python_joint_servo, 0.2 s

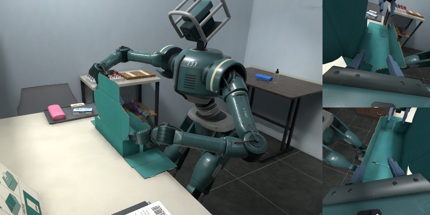R joints 93 63 -100 105 -43 66 -93, 395 -163 924, -21 72 -66, 87 44 20, 63. L joints 31 53 -40 108 -64 58 -65, 414 108 878, 2 -91 -40, -100 -2 -1, 62. Torso joints 319. Base. Camera 848 943 1374, -50 -78 -37, -85 53 3
right.servo_j([1.621, 1.101, -1.738, 1.839, -0.752, 1.159, -1.624])
right.gripper.move(0.063)
left.servo_j([0.549, 0.929, -0.697, 1.883, -1.111, 1.015, -1.137])
left.gripper.move(0.062)
torso.move(0.319)
base.move(0.000, 0.000, 0.000)

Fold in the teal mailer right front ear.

right.servo_j([1.528, 1.250, -1.728, 1.841, -0.595, 1.097, -1.599])
right.gripper.move(0.060)
left.servo_j([0.538, 0.920, -0.715, 1.865, -1.131, 1.013, -1.142])
left.gripper.move(0.065)
torso.move(0.318)
